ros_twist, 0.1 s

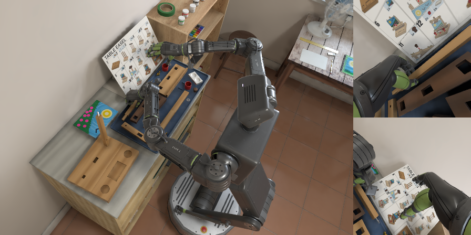R 582 -242 254, 55 8 -83, 70 49 52, 96, tips 15 -12 123, 21 106 124, 4 106 125, -13 107 122, -28 104 102. L 621 -58 26, 0 14 -99, -100 -1 0, 14, tips 16 -33 126, 21 -63 124, 4 -62 124, -10 -40 66, -21 -39 60. Base. Camera 82 641 1276, 19 -51 -84, -86 -49 10

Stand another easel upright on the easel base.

right_twist: {linear: {x: 0.000, y: 0.000, z: 0.000}, angular: {x: 0.00, y: 0.00, z: 0.00}}
right_gripper: {position: 0.096}
right_thumb: {thumb_x: 0.000, thumb_y: 0.000, thumb_z: 0.000}
right_index: {index_x: 0.000, index_y: 0.000, index_z: 0.000}
right_middle: {middle_x: 0.000, middle_y: 0.000, middle_z: 0.000}
right_ring: {ring_x: 0.000, ring_y: 0.000, ring_z: 0.000}
right_little: {little_x: 0.000, little_y: 0.000, little_z: 0.000}
left_twist: {linear: {x: 0.000, y: -0.004, z: 0.066}, angular: {x: 0.00, y: 0.00, z: 0.00}}
left_gripper: {position: 0.000}
left_thumb: {thumb_x: 0.000, thumb_y: 0.000, thumb_z: 0.000}
left_index: {index_x: 0.000, index_y: 0.000, index_z: 0.000}
left_middle: {middle_x: 0.000, middle_y: 0.000, middle_z: 0.000}
left_ring: {ring_x: 0.000, ring_y: 0.000, ring_z: 0.000}
left_little: {little_x: 0.000, little_y: 0.000, little_z: 0.000}
cmd_vel: {linear: {x: 0.000, y: 0.000}, angular: {z: 0.00}}
